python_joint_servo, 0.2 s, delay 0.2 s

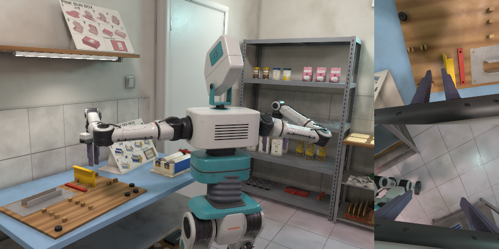R joints -57 68 83 135 99 -116 25, 220 -439 172, 0 0 -100, 0 -100 0, 128. L joints 108 99 -99 95 -92 99 36, 319 588 128, 0 0 -100, -63 77 0, 26. Torso joints 379. Base. Camera -1252 620 635, 93 -32 -19, -32 -95 3
right.servo_j([-0.993, 1.185, 1.454, 2.349, 1.726, -2.021, 0.442])
right.gripper.move(0.128)
left.servo_j([1.889, 1.727, -1.734, 1.664, -1.601, 1.724, 0.624])
left.gripper.move(0.026)
torso.move(0.379)
base.move(0.000, 0.000, 0.000)

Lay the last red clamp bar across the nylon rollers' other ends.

right.servo_j([-0.995, 1.184, 1.451, 2.350, 1.722, -2.018, 0.441])
left.servo_j([1.879, 1.767, -1.726, 1.414, -1.650, 1.708, 0.337])
torso.move(0.380)
